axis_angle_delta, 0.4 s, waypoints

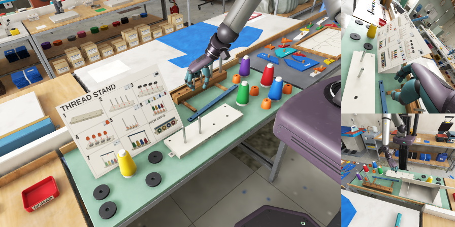R 546 117 175, 0 0 -100, 46 89 0, 31, tips 15 24 124, 24 70 125, 7 70 125, -10 40 66, -21 39 60. Base. Camera -110 528 690, 71 -29 -64, -46 -88 -11

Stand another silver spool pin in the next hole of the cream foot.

position: 14.9 -7.1 0.4; rotation: -0.02 0.00 -1.00 8.3; gripper: 3.1; thumb: 0.0 0.0 0.0; index: 0.0 0.1 0.0; middle: 0.0 0.0 0.0; little: 0.0 0.0 0.0
base: 0.0 0.0 0.0
